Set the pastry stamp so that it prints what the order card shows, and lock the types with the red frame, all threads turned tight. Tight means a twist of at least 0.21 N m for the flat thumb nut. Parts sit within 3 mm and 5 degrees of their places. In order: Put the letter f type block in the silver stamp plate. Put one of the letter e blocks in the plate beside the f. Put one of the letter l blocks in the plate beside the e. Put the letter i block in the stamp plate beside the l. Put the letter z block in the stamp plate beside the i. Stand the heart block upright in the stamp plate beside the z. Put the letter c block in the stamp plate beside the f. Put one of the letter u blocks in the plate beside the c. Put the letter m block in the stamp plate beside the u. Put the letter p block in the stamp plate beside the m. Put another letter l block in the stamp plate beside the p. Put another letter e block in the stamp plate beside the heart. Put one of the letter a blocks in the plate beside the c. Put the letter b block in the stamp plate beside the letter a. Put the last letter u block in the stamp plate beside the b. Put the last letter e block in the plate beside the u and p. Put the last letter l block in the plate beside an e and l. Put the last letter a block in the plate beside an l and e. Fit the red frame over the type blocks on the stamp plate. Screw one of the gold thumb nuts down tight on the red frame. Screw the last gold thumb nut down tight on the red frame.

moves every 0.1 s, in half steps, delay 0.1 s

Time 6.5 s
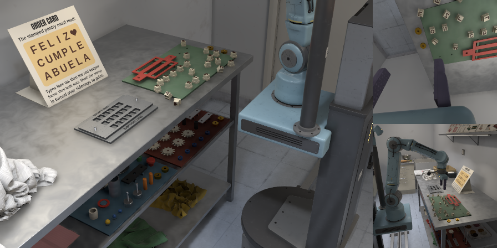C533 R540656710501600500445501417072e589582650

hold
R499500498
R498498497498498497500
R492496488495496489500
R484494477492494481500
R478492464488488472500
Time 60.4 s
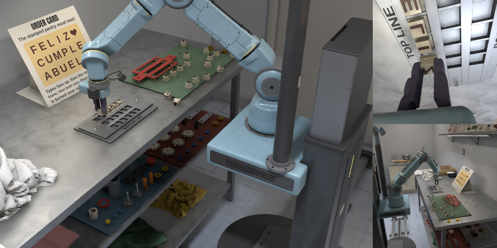C533 R429714598501600501584500446017e494617609

R498504501
R498508501
R498510501
R500510500
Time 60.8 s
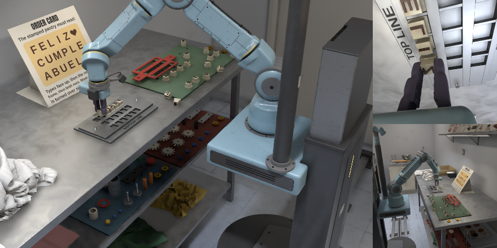C533 R429716598500600502584500446017e494618609

R500510500
R500510500
R500510500
R500510500
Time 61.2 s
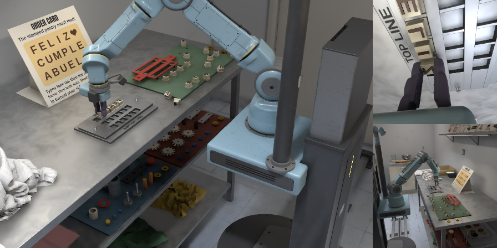C533 R429718598500600502584501446017e493619609

hold
hold
hold
R500500500500500500510
R500500500500500500506
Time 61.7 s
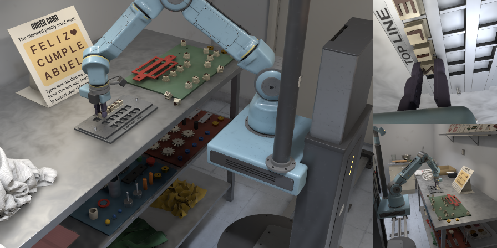C533 R429719598500600502584501446017e492619609

hold
hold
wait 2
R502490499
R504478499
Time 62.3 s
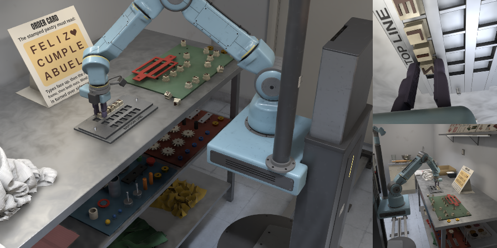C533 R429718598500600502584501446023e493618609

R506468498
R508464502502500499500
R522470507508498497500
R540480516511496495504
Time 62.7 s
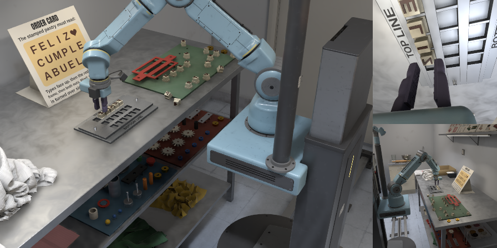C533 R431712598501600503584501446023e497614608

R565492523516494491500
R588498532521492488500
R602498532524490486500
R606498534524490486500
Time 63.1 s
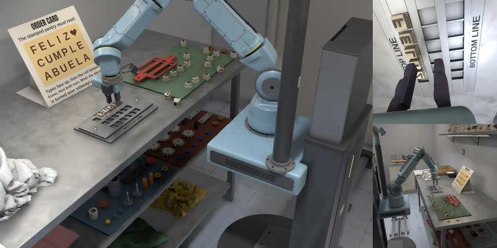C533 R449710604508598518587502451027e505606604

R611498535526490485500
R610498536526490485500
R609498534525490483500
R606498534525492483500
